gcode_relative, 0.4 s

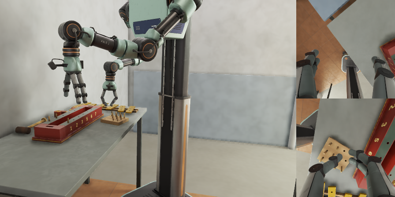R 203 -271 894, 9 2 -100, 85 -52 7, 14, tips 0 -16 146, 12 15 147, -12 15 146. L 600 154 1055, 0 0 -100, 0 -100 0, 126, tips 0 75 145, 12 -74 147, -12 -74 147. Base. Camera 923 969 1222, -63 -75 -20, -77 64 2

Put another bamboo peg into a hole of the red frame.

T1 G91 G1 X-26.0 Y7.3 Z-39.2 A-0.5 B-0.2 C0.7 S14.6
T2 G91 G1 X-0.1 Y0.3 Z0.0
